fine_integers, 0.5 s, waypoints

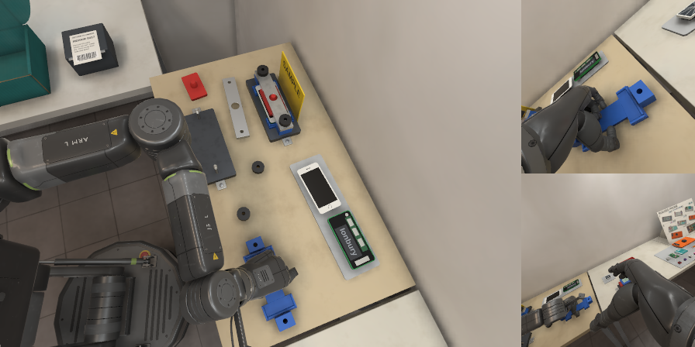R 386 -203 1164, 39 70 -60, 89 -44 7, 96, tips 15 -12 123, 21 106 124, 4 106 125, -13 107 122, -28 104 102. L 564 48 847, 0 0 -100, -94 -33 0, 22, tips 17 -21 107, 17 -72 108, 6 -43 74, -10 -40 66, -22 -39 59. Camera 525 40 1525, 5 37 -93, 100 -6 3
38566,-20295,116354,-20858,-13521,-11054,9600,1494,-1204,12306,2112,10565,12424,394,10633,12532,-1255,10669,12163,-2816,10436,10223,56399,4841,84664,-25626,18165,-40,2195,1671,-2073,10678,1685,-7223,10792,634,-4311,7444,-991,-4023,6636,-2172,-3934,5947

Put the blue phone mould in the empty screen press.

38571,-20313,116344,-20861,-13536,-11064,9600,1492,-1200,12307,2112,10562,12425,393,10631,12533,-1256,10666,12164,-2816,10434,10224,56393,4827,84640,-25624,18171,-33,665,1651,-2757,10525,1716,-6518,10600,635,-4317,6888,-986,-4019,6079,-2058,-4035,5606
